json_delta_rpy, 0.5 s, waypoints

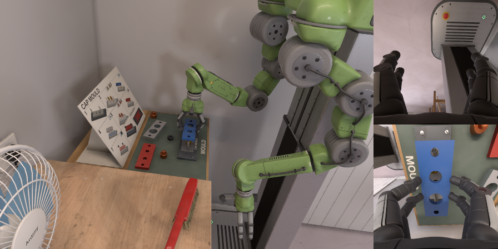R 338 -117 899, 0 0 -100, 100 -4 0, 49, tips 18 -32 146, 18 33 146, -18 33 146, -18 -33 146. L 98 190 695, -17 0 -99, 0 -100 0, 126, tips 18 74 147, 18 -74 147, -18 -74 147, -18 74 147. Base. Camera 368 857 1520, -1 -85 -53, -99 -5 10

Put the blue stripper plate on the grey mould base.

{"right": {"position": {"x": -0.4, "y": 0.4, "z": -25.5}, "rotation": {"roll": 0.1, "pitch": 0.0, "yaw": 0.0}, "grip": 0.27, "thumb": {"thumb_x": 0.0, "thumb_y": 27.7, "thumb_z": -9.7}, "index": {"index_x": 0.0, "index_y": -42.0, "index_z": -17.0}, "middle": {"middle_x": 0.0, "middle_y": -42.0, "middle_z": -17.0}, "ring": {"ring_x": 0.0, "ring_y": 41.4, "ring_z": -17.5}}, "base": {"forward": 0.1, "left": 0.0, "turn_left": 0.0}}
